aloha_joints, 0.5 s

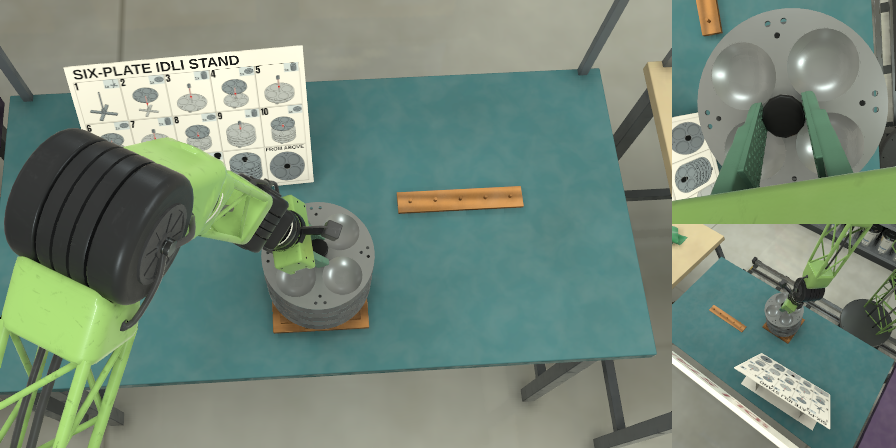R joints -13 47 114 -82 21 -47, 845 94 198, 32 -29 -90, -67 -74 0, 34. Torso joints 873. Base. Camera 505 -193 1497, 28 21 -93, 62 -78 1
[-0.226, 0.824, 1.997, -1.424, 0.362, -0.814, 0.32, 0.873, 0.000, 0.000, 0.000]

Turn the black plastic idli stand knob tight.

[-0.226, 0.824, 1.998, -1.430, 0.362, -0.808, 0.52, 0.873, 0.000, 0.000, 0.000]
